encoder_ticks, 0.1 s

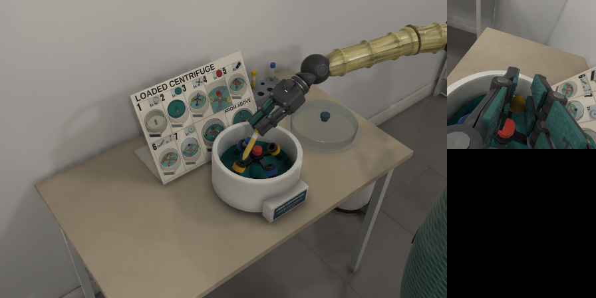R joints 106 52 77 116 128 28 -34, 704 -7 240, 20 86 -47, 98 -22 0, 19. Torso joints 506. Base. Camera 102 869 1146, 47 -56 -69, -76 -65 1
3253,2645,2926,3370,3501,2363,1667,19,506,0,0,2048

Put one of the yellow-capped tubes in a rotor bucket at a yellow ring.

3256,2642,2919,3370,3500,2358,1664,14,507,0,0,2048
